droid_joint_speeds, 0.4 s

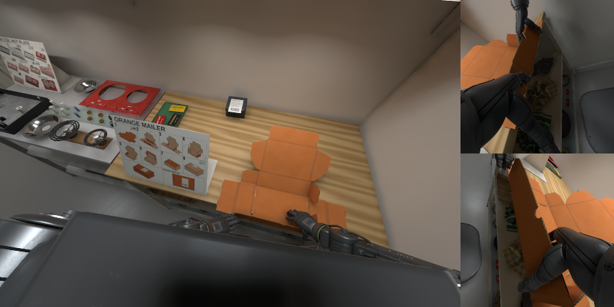R joints -2 74 -67 121 -10 -25 56, 234 -243 876, -4 -4 -100, 77 64 -5, 80, tips 13 -7 104, 17 83 106, 3 88 104, -11 84 102, -23 83 88. L joints -4 46 -72 126 -4 -47 22, 171 50 885, 0 1 -100, -51 86 1, 81, tips 13 31 89, 18 -110 90, 3 -111 91, -11 -111 88, -25 -103 72. Torso joints 910. Base. Head 8 58. Camera 116 10 1566, 53 8 -85, 14 -99 0

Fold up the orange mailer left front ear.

[0.00, 0.00, 0.00, 0.00, 0.00, 0.00, 0.00, 0.07, 0.000, 0.003, 0.001, 0.000, -0.003, 0.000, 0.000, -0.003, 0.001, 0.000, -0.003, 0.000, 0.000, 0.000, 0.000, 0.49, -0.18, -0.08, -0.28, 0.58, 0.06, -0.29, 0.00, 0.000, 0.000, 0.000, 0.000, 0.000, 0.000, 0.000, 0.000, 0.000, 0.000, 0.000, 0.000, 0.000, 0.000, 0.000, 0.000, 0.000, 0.000, 0.000, 0.00, 0.00]
